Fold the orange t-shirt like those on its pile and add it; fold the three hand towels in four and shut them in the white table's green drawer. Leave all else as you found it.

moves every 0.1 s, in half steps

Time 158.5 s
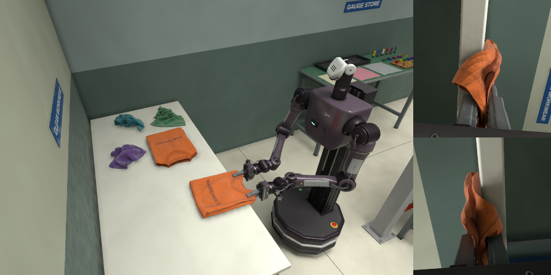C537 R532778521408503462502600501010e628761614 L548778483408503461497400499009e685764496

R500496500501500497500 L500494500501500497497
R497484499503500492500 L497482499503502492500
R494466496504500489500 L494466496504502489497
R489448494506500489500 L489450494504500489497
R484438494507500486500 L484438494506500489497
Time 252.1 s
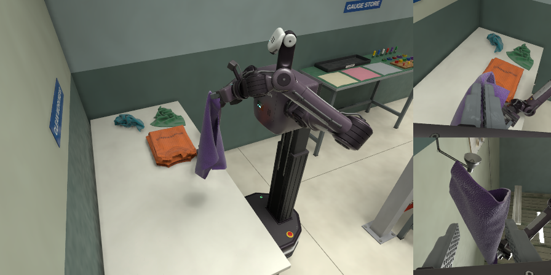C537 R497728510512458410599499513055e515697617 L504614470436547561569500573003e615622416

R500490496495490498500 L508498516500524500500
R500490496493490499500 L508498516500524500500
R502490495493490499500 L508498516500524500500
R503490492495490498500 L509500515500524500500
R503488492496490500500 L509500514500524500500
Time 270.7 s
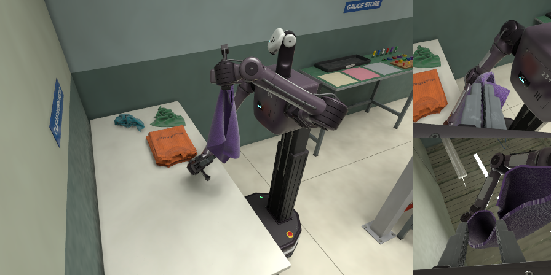C537 R501708486545426451574500568033e523709578 L518604485508547588600500490003e596607424

hold
hold
hold
hold
hold
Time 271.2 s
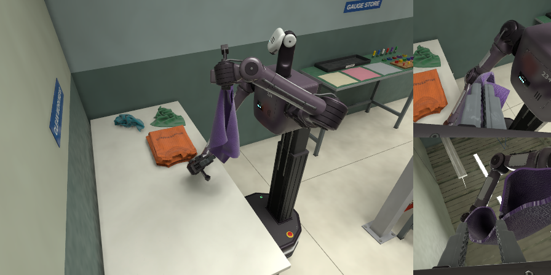C537 R501708486545426451574500568033e523709578 L518604485508547588600500490003e596607424

hold
hold
hold
hold
hold
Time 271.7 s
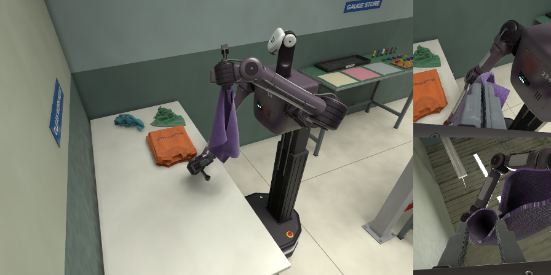C537 R501708486545426451574500568033e523709578 L518604485508547588600500490003e596607424

hold
hold
hold
hold
hold
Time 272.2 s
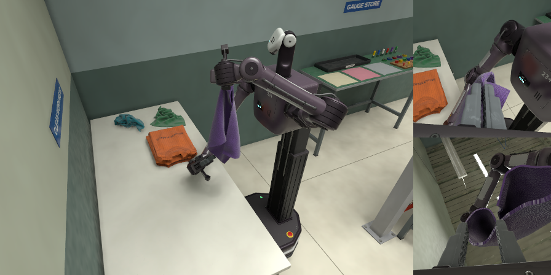C537 R501708486545426451574500568033e523709578 L518604485508547588600500490003e596607424

hold
hold
hold
hold
hold
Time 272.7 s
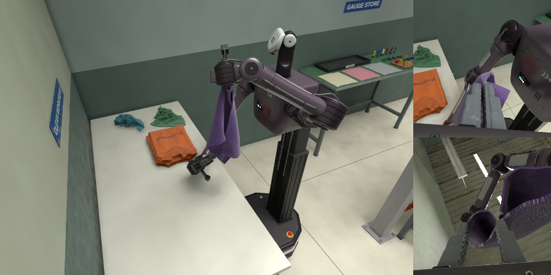C537 R501708486545426451574500568033e523709578 L518604485508547588600500490003e596607424

hold
hold
hold
hold
hold
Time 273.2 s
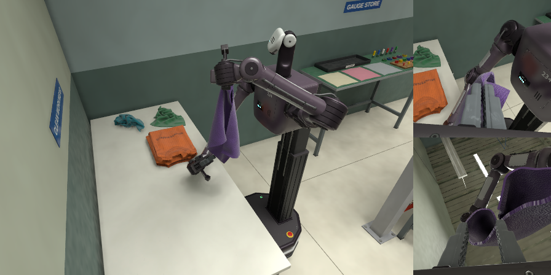C537 R501708486545426451574500568033e523709578 L518604485508547588600500490003e596607424

hold
hold
hold
hold
hold
hold
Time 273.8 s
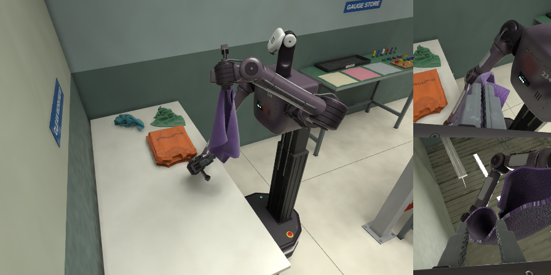C537 R501708486545426451574500568033e523709578 L518604485508547588600500490003e596607424

hold
hold
hold
hold
hold
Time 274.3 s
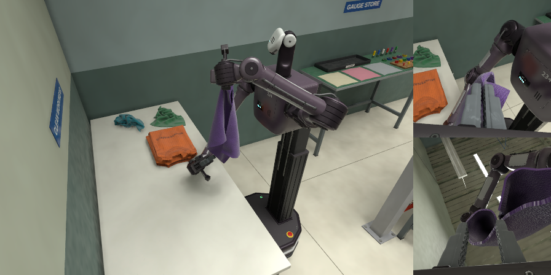C537 R501708486545426451574500568033e523709578 L518604485508547588600500490003e596607424

hold
hold
hold
hold
hold
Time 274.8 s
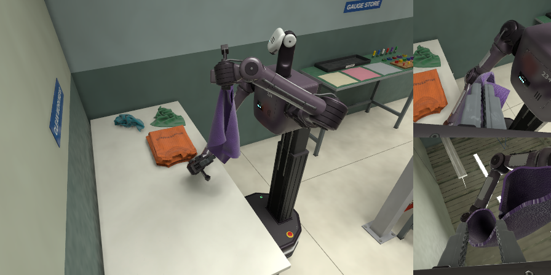C537 R501708486545426451574500568033e523709578 L518604485508547588600500490003e596607424

hold
hold
hold
hold
hold
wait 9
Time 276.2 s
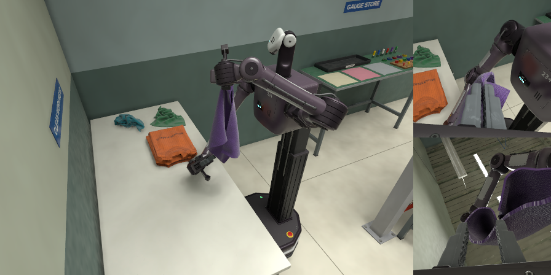C537 R501708486545426451574500568033e523709578 L518604485508547588600500490003e596607424

R504498498
R507496492499500498500
R511494486 L502498504
R512494483497500499503
R513492481496500497500
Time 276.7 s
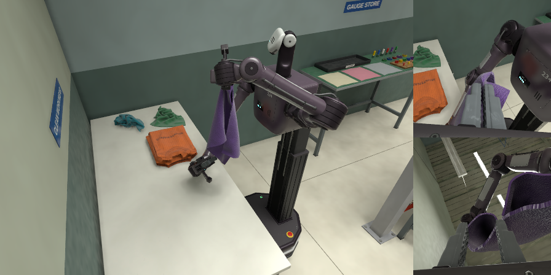C537 R503707482545424452574500568033e524709575 L518603485508547588600500490003e596607424

R516492482496500497500
R516494482496500497500
R517494483496500497505
R517492483496500497500
R517492485496500497500
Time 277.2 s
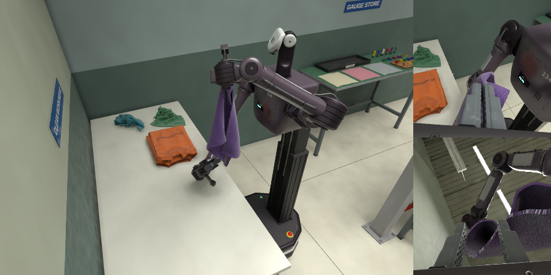C537 R507706476542422455574500568038e526709570 L518603485508547588600500490003e596607424

R520490491496500495500
R523490498495500494500
R523490507
R522492514
R520494519
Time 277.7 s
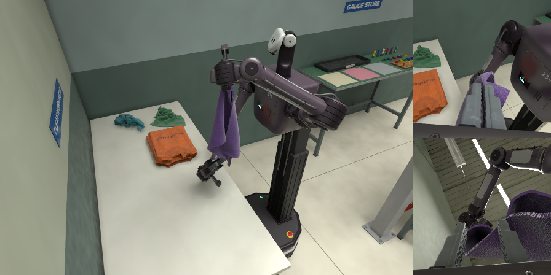C537 R513704477540419457574500568038e529711571 L518603485508547588600500490003e596607424

R518494525
R515496526
R512496525
R510496522
R506498517
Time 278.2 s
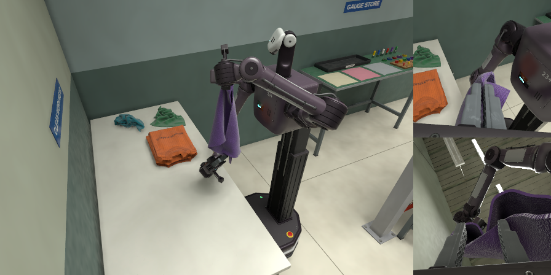C537 R516703482540419457574500568038e529713580 L518603486508547588600500490003e595607424

R503498512
hold
hold
hold
hold
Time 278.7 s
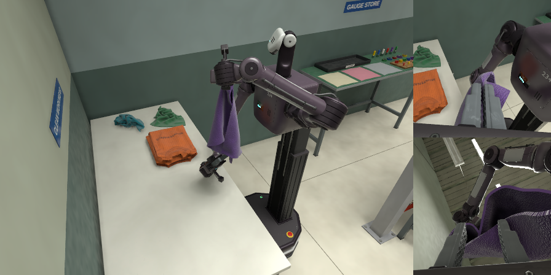C537 R516703483540419457573500568038e529713581 L518603485508547588600500490003e596607424

hold
hold
hold
R502498504
hold
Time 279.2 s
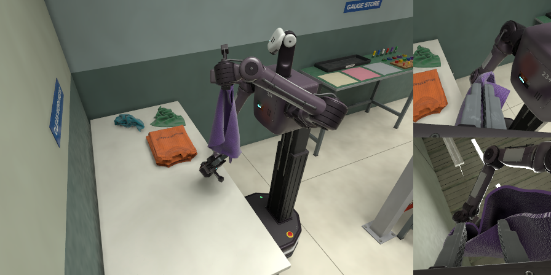C537 R516703483540419457573500568038e529713581 L518603485508547588600500490003e596607424

hold
hold
hold
hold
hold
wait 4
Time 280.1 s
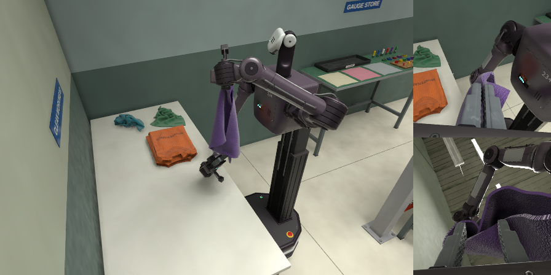C537 R516703483540419457573500568038e529713581 L518603485508547588600500490003e596607424

hold
hold
hold
hold
hold
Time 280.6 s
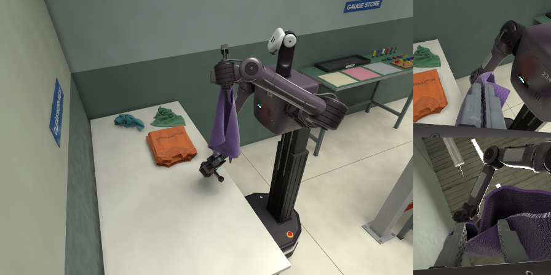C537 R516703483540419457573500568038e529713581 L518603485508547588600500490003e596607424

hold
hold
hold
hold
hold
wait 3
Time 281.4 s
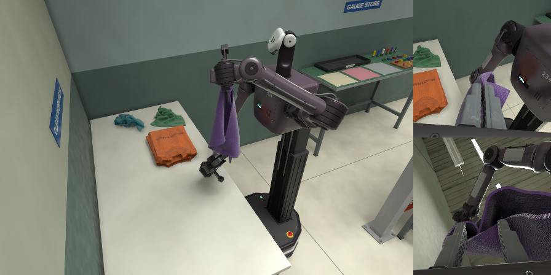C537 R516703483540419457573500568038e529713581 L518603485508547588600500490003e596607424

hold
hold
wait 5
R490502502504502503503
R477508502508506507504
R465518505511508510500
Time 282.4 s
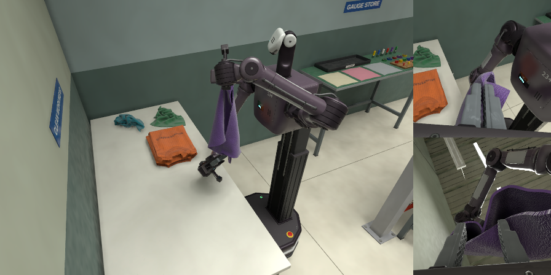C537 R513704483541421454575500566038e527712581 L518603485508547588600500490003e596607424

R457526511515510513506
R454528519516512515500
R461528525516512515500 L503498505500498500500
R472524524513512509500 L502498504500490500500
R480518523511512506500 L500498500500480500500
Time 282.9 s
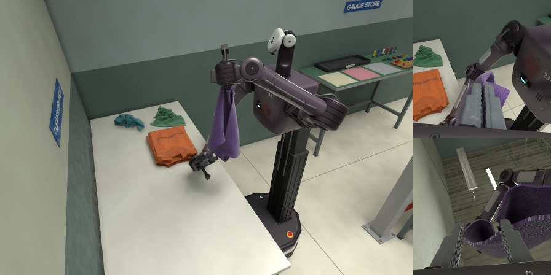C537 R502712487544434439581500558044e520708588 L518603486506547588600500494003e597608423

R483516526510512507500 L500498496500476500500
R483516530509510505503 L501498493498476501500
R480518534509510505500 L499500494498476501500
R479520536509512505504 L499500494500474500500
R480520538509512505500 L500498491500474500500
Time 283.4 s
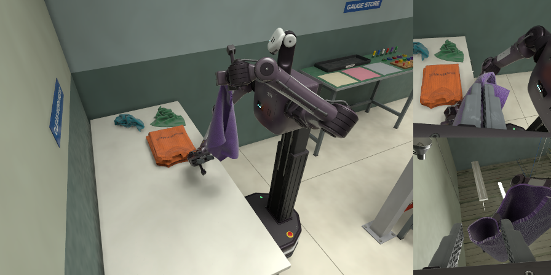C537 R497717495539442429587499549048e518706598 L517604483485547587599500517003e604613420

R481518535509512505500 L501498488500474500500
R484516532509512505500e496492520 L501498488500476500500
R488516526509512505500e495492518 L501498488500476500500
R489514519508512507500 L499498489500474500500
R493512514507512506503 L498498492500474500500
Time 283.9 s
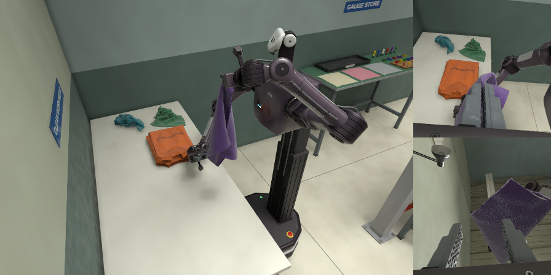C537 R492722502533451420592500538048e516703606 L517604479465547581592500540003e611617418

R497510508508510503500 L499498494498476501500
R499508503507510501500 L499498494498476501500
R501506502505510502500 L497498495500474500500
R503506501505510502500 L497498495500474500500
R503506501505510502500 L497498493500476500500
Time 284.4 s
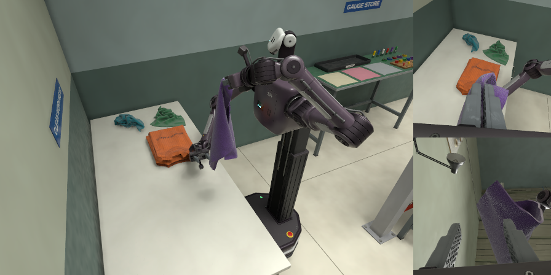C537 R491725503527456414595500530051e515700611 L516604477448547571581500559003e616620417

R504506500505510502500 L497498493500476500500
R504506500507508501500 L495500494500474500500
R504506500507508501503 L496498495500474500500
R506506499505510502500 L497498495500476500500
R507504501505510502500 L497498493500476500500
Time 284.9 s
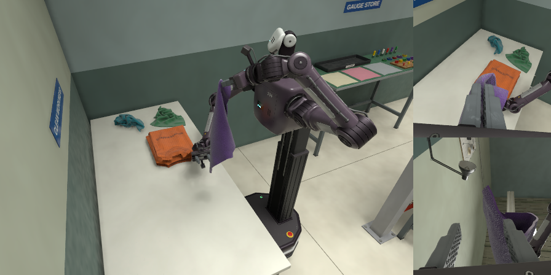C537 R492727502518462409598500520051e514698615 L514604474432547556563500577003e619621417

R508502498505510502500 L495498494500474500500
R510504498505510502504 L495498494499474503500
R510504498507510501500 L495500494498476501500
R512502497507510501500 L495498494500476500500
R510500498505508502500 L496498495500480500500
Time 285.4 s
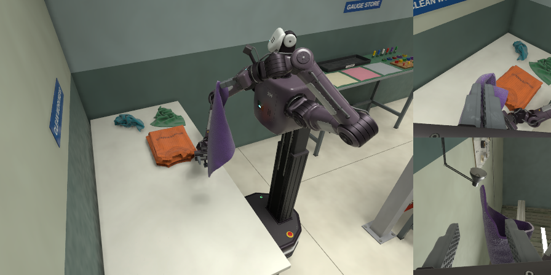C537 R494728501511467406599500511055e513695619 L512604472422547540546500589003e619619418

R508502498503504501500 L499498498500486500500
L500498500500492500500
hold
hold
hold
